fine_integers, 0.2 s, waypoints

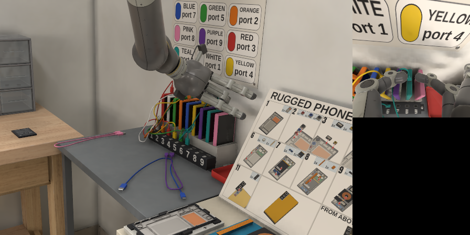R 761 -284 191, 77 -33 -55, -36 -93 5, 16, tips 0 -21 158, 30 125 157, 0 19 160, -30 122 160. Base. Camera -263 -810 473, 80 53 -29, 56 -83 4
76128,-28397,19053,25499,-4436,13564,1644,0,-2099,15799,3034,12482,15658,0,1875,15998,-3035,12161,15976,0,0,0

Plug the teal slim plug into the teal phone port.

76573,-28543,19181,25918,-4673,12621,1578,0,-2085,15809,3034,12420,15699,0,1777,15997,-3034,12661,15576,4,-3,-1
